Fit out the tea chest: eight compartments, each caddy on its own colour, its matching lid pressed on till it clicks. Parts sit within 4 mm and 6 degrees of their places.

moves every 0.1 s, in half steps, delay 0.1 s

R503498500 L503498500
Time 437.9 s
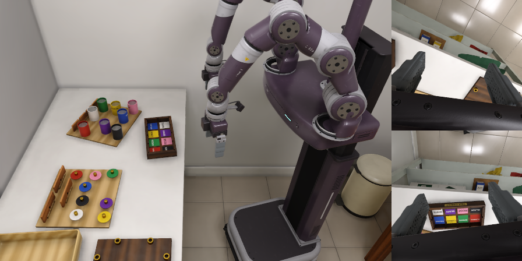C542 R516707537499600500526500403094e542585535 L514699451500600500526500403094e555586446

B500500498
B501501494
B502502488
B503503482
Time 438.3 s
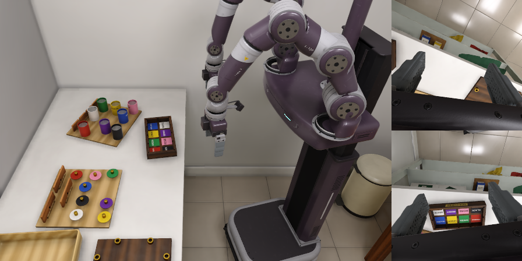C542 R517707538499600500524500403094e542585536 L513699453500600500524500403094e554586447

B505505476
B506506470
B507506464
B507507459
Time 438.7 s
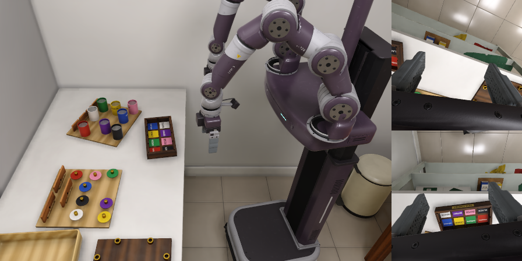C542 R519707543499600500516500401094e545585539 L508699458500600500516500401094e548586449

B508508454
B510509449
B511510444
B511511439
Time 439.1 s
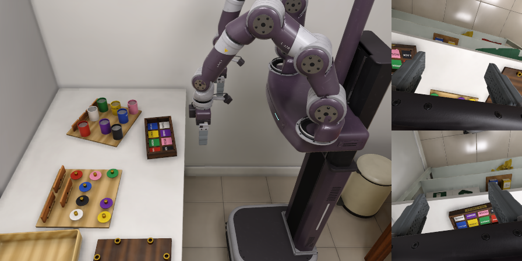C542 R525707550499600500503500400094e548585542 L502699468500600500503500400094e542586453

B512511435
B513512432
B514512429
B514513425
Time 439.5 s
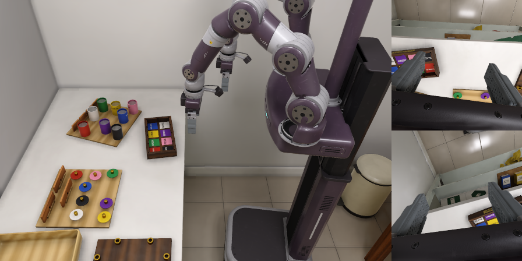C542 R535707561499600500480500402094e557585548 L495699486500600500480500402094e530586463

B515513422
B516514418
B516514418
B516514417
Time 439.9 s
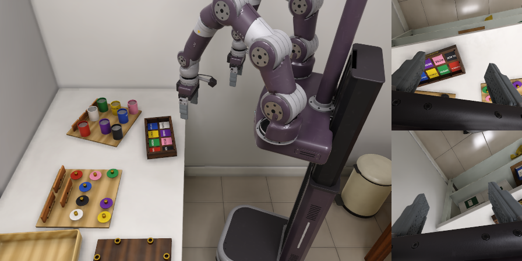C542 R549707570499600500457500409094e567585552 L492699506500600500457500409094e520586476

B516514414
B516515413
B516515413
B517515414
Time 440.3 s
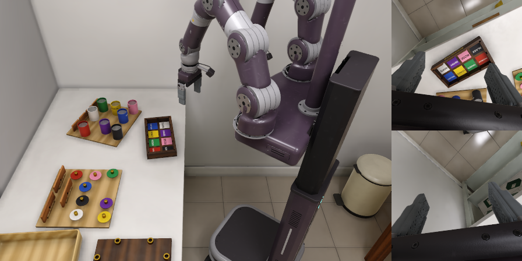C542 R564707574500600500438500421094e576585553 L494699525500600500438500421094e515586487

B517515413
B516514415
B516514417
B516514417
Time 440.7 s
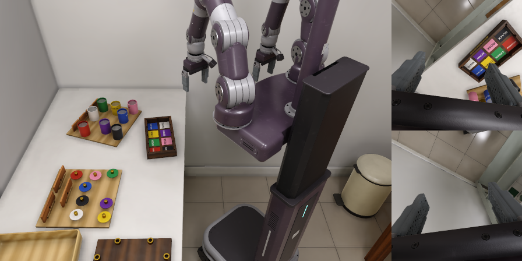C542 R583707576500600501418500442094e590585551 L502699548500600500418500442094e512586508

B516514419
B515513423
B514513425
B513512429
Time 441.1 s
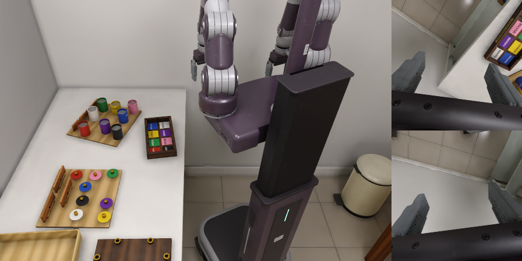C542 R597707573500600501408500460094e597585548 L512699563500600500408500460094e512586520

B513511433
B512511437
B511510440
B510509446
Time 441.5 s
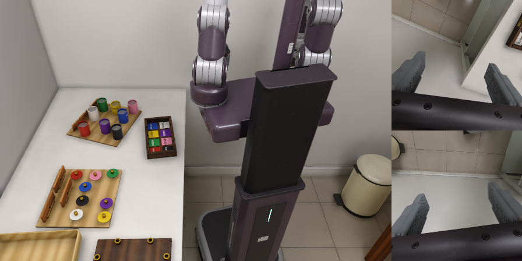C542 R610707567500600501402500481094e607585542 L525699576500600500402500481094e517586535

B509509451
B508508456
B507507461
B507506466
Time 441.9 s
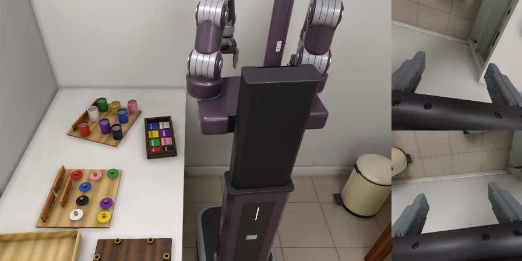C542 R618707562500600501400500495094e611585538 L535699582500600500400500495094e522585543

B505505472
B504504478
B503503484
B502502490
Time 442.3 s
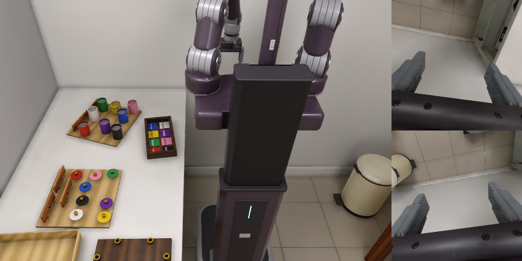C542 R622707560500600501400500502094e613585535 L540699585500600500400500502094e524585547

hold
hold
hold
B502504501
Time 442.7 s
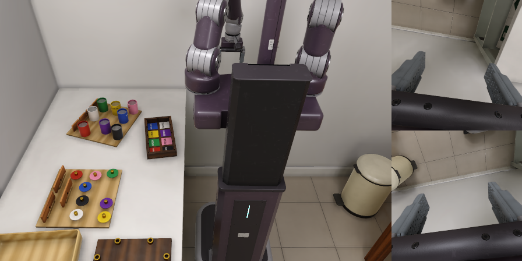C542 R622707559500600501400500502094e613585535 L541699586500600500400500502094e524585548

B508514504
B513524506
B514526507
B509517505
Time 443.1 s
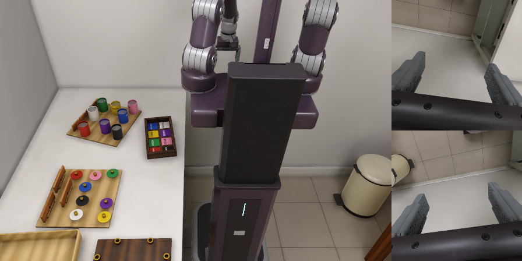C542 R613707565500600501400500501094e604585540 L531699590500600500400500501094e515585552

hold
hold
hold
hold
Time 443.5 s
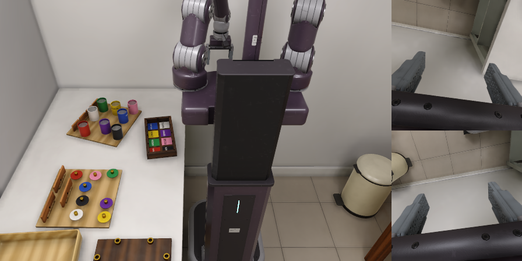C542 R612707565500600501400500501094e603585541 L530698590500600501400500501094e514585552

hold
hold
hold
hold
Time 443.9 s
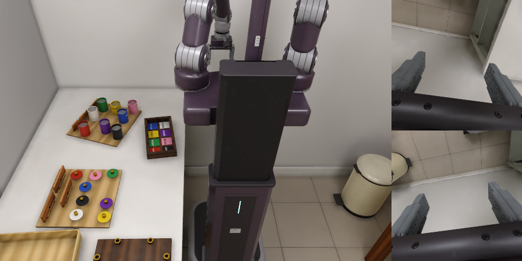C542 R611707566500600500400500500094e603585542 L529699591501600500400501501094e514586552

hold
R502500497
R498506499e499508502 L498508499e499510502
R497518500e500522500 L497520500e499522502
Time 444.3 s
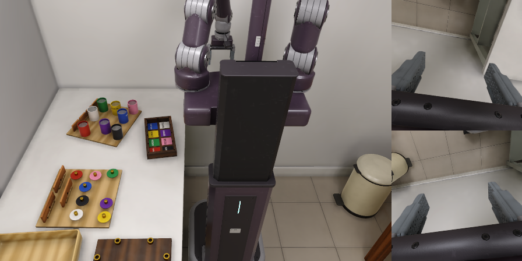C542 R612708566500600501400500501094e603586542 L530699591500600500400500501094e514586552

R497532500e498534499 L496532499e500534500
R498542499e500544503 L498542499e500542503
R498552496e503550510 L500552497e503550507
R500548497e501546506 L500548497e502546504
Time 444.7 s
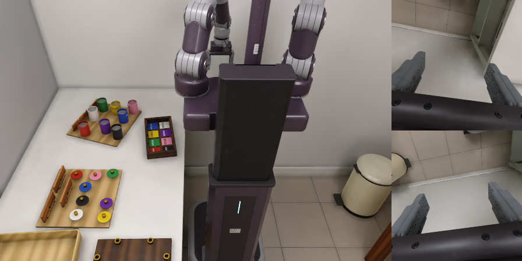C542 R611717566500600500400500501094e603595543 L529709591500600500400500501094e514595553

R500542497e500542500 L500542497e500544500
R500540497e500542500 L500540497e500542500
R498538496e498540499 L498538496e500542500
R498538499e500542500 L498540499e500542500
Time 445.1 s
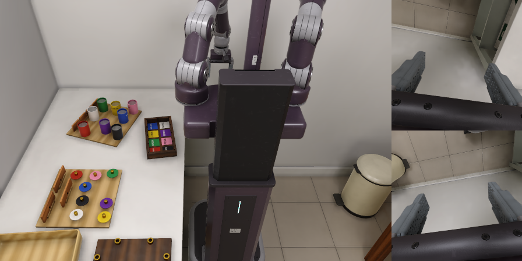C542 R611726566500600501400500501094e603602543 L530717591500600500400500501094e514602553

R498540499e500542500 L498540499e500544500
R498540499e500542500 L498540499e500542500
R500538497e498540499 L498538499e500540500
R500538497e500540500 L500540497e500542500
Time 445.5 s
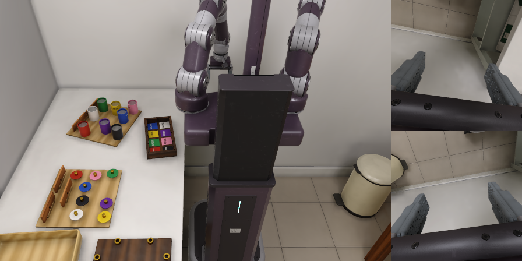C542 R611735566500600501400500501094e603611543 L529726591500600500400500501094e514611553

R498538499e498540499 L500538497e500542500
R498532499e496538495 L498532499e498538496
R498520499e497526490 L497520498e496528495
hold
